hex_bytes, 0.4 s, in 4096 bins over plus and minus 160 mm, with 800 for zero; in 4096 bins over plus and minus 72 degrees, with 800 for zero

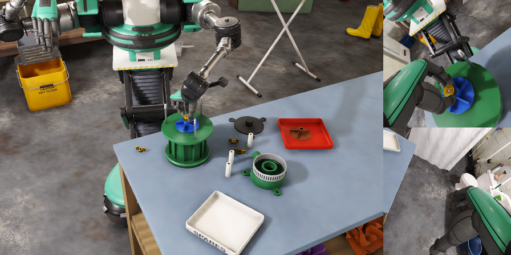R -436 542 1164, -1 100 -1, 14 -1 -99, 96, tips 15 -12 123, 21 106 124, 4 106 125, -13 107 122, -28 104 102. L -8 789 1082, 0 100 1, 38 1 -93, 17, tips 15 -31 124, 24 -63 125, 6 -64 125, -10 -43 56, -22 -42 51. Base. Camera 1782, 0 61 79, 100 -1 0

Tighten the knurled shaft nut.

80080080080080080000080080080080080080080080080080080080080080080080F7F57FF7EA8045D5CB47F593286981D752835804754844800800800800800800800800800
